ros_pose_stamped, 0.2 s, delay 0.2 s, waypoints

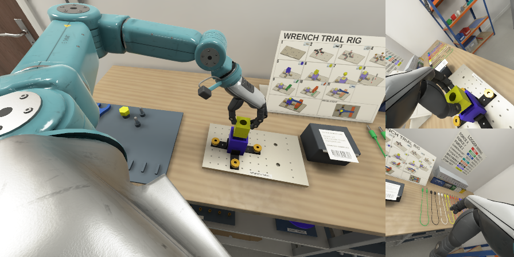R 537 -279 344, 1 1 -100, 100 0 0, 96, tips 15 -12 123, 21 106 124, 4 106 125. L 437 225 147, 2 -3 -100, -61 79 -3, 35, tips 15 -22 124, 24 -71 126, 7 -72 125. Base. Head 50 50. Camera 105 59 520, 42 49 -76, 76 -65 0
right_pose: {position: {x: 0.5374, y: -0.2792, z: 0.3444}, orientation: {x: -0.708, y: -0.706, z: -0.004, w: 0.000}}
right_gripper: {position: 0.0960}
right_thumb: {thumb_x: 0.0150, thumb_y: -0.0120, thumb_z: 0.1231}
right_index: {index_x: 0.0212, index_y: 0.1056, index_z: 0.1242}
right_middle: {middle_x: 0.0041, middle_y: 0.1063, middle_z: 0.1253}
left_pose: {position: {x: 0.4375, y: 0.2251, z: 0.1465}, orientation: {x: -0.325, y: 0.946, z: -0.016, w: 0.007}}
left_gripper: {position: 0.0346}
left_thumb: {thumb_x: 0.0153, thumb_y: -0.0217, thumb_z: 0.1240}
left_index: {index_x: 0.0243, index_y: -0.0711, index_z: 0.1255}
left_middle: {middle_x: 0.0065, middle_y: -0.0716, middle_z: 0.1248}
base: {forward: 0.0000, left: 0.0000, turn_left: 0.000}
head: {pan: 0.868, tilt: 0.867}

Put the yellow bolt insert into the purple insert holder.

right_pose: {position: {x: 0.5368, y: -0.2786, z: 0.3445}, orientation: {x: -0.707, y: -0.707, z: -0.003, w: 0.000}}
right_middle: {middle_x: 0.0040, middle_y: 0.1063, middle_z: 0.1253}
left_pose: {position: {x: 0.4381, y: 0.2252, z: 0.1359}, orientation: {x: -0.330, y: 0.944, z: -0.017, w: -0.003}}
left_gripper: {position: 0.0205}
left_thumb: {thumb_x: 0.0163, thumb_y: -0.0404, thumb_z: 0.1198}
left_index: {index_x: 0.0229, index_y: -0.0607, index_z: 0.1224}
left_middle: {middle_x: 0.0060, middle_y: -0.0631, middle_z: 0.1222}
base: {forward: 0.0000, left: -0.0002, turn_left: 0.000}
head: {pan: 0.866, tilt: 0.866}
